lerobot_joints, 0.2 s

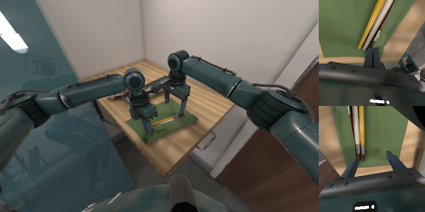R joints 81 3 -76 59 75 -97 -87, 547 3 868, -1 -1 -100, 64 77 -1, 82. L joints 72 37 -74 104 91 -91 26, 409 97 851, -17 -20 -97, -62 -74 26, 2. Torso joints 316. Base. Head 8 42. Camera 112 12 1250, 74 10 -67, 14 -99 0
{"right_j1.pos": 80.8, "right_j2.pos": 2.9, "right_j3.pos": -75.8, "right_j4.pos": 58.8, "right_j5.pos": 75.1, "right_j6.pos": -97.5, "right_j7.pos": -86.7, "right_grip.pos": 75, "left_j1.pos": 72.1, "left_j2.pos": 36.7, "left_j3.pos": -74.5, "left_j4.pos": 104.1, "left_j5.pos": 91.0, "left_j6.pos": -91.5, "left_j7.pos": 25.7, "left_grip.pos": 2, "t1.pos": 315.5, "forward.pos": 0.0, "left.pos": 0.0, "turn_left.pos": 0.0, "pan.pos": 7.9, "tilt.pos": 41.9}

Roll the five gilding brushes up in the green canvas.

{"right_j1.pos": 81.2, "right_j2.pos": 5.2, "right_j3.pos": -75.0, "right_j4.pos": 63.2, "right_j5.pos": 75.8, "right_j6.pos": -99.2, "right_j7.pos": -85.0, "right_grip.pos": 75, "left_j1.pos": 71.9, "left_j2.pos": 36.0, "left_j3.pos": -74.7, "left_j4.pos": 104.9, "left_j5.pos": 90.7, "left_j6.pos": -91.3, "left_j7.pos": 27.4, "left_grip.pos": 0, "t1.pos": 315.4, "forward.pos": 0.0, "left.pos": 0.0, "turn_left.pos": 0.0, "pan.pos": 8.0, "tilt.pos": 41.9}
